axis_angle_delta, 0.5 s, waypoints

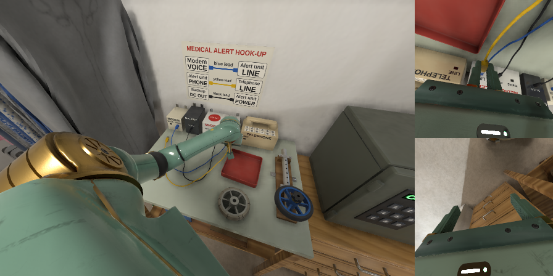R 374 -319 775, 0 0 -100, 0 100 0, 110. L 546 365 886, 42 27 -87, -54 84 0, 14. Base. Head 47 43. Camera 112 60 1411, 50 53 -68, 73 -69 0

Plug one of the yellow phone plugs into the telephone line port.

right position: 0.0 0.0 0.0; rotation: 0.92 -0.38 -0.07 0.1
left position: 7.7 -4.3 -2.5; rotation: -0.11 -0.09 -0.99 2.9; gripper: 0.0
base: 0.0 0.0 0.0
